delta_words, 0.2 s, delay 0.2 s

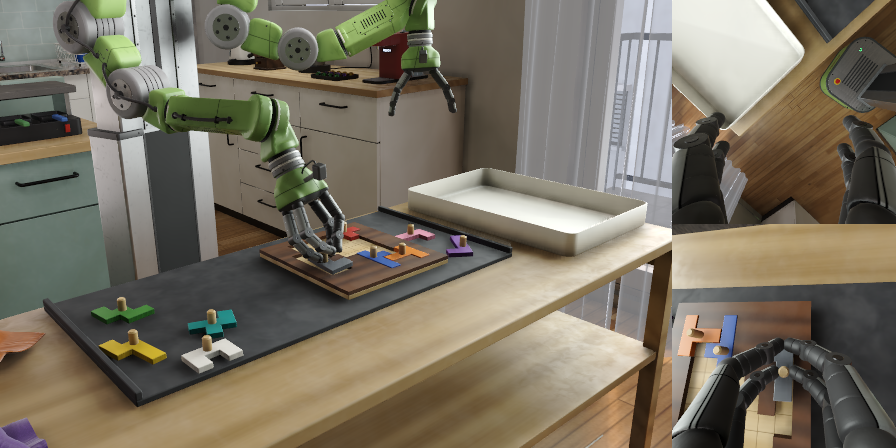R -24 418 1098, 42 85 -31, -72 11 -68, 0, tips 18 -6 146, 18 7 146, -18 12 147, -18 -13 147. L 204 268 1656, 3 99 -12, -100 4 6, 126, tips 18 74 147, 18 -74 147, -18 -74 147, -18 74 147. Base. Camera 484, -1 32 95, 100 2 0

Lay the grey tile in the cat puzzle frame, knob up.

R down 4 near 1 tipnear 2t500503499i500496498m500494498r500507498 L right 0 B500500500
